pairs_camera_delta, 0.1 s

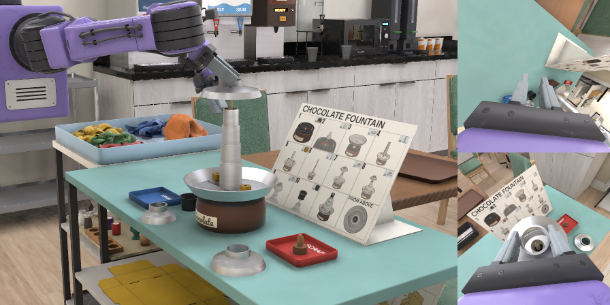R 8 -179 1513, 76 64 8, -8 22 -97, 58. L -30 -139 1949, 36 91 -20, 57 -38 -73, 26. Base. Camera 537, 0 -97 -23

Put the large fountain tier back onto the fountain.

R: position x=-1 y=+29 z=+7 rotation rx=+0.0 ry=+0.0 rz=-0.1 grip=-10 | L: position x=+0 y=+0 z=+0 | base forward=+0 left=+0 turn_left=+0.0
